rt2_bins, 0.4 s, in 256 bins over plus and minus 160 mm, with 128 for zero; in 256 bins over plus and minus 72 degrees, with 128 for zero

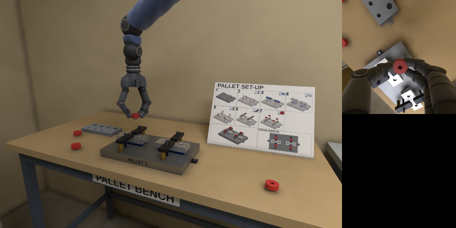R 684 -294 999, 0 1 -100, 57 -82 0, 28, tips 0 -25 176, 15 25 178, -15 26 178. Base. Camera -187 -543 1239, 96 10 -26, 10 -99 1

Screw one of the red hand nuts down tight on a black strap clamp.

0 111 112 117 128 128 132 232 128 128 128 128 128 128 128 128 128 128 128 128
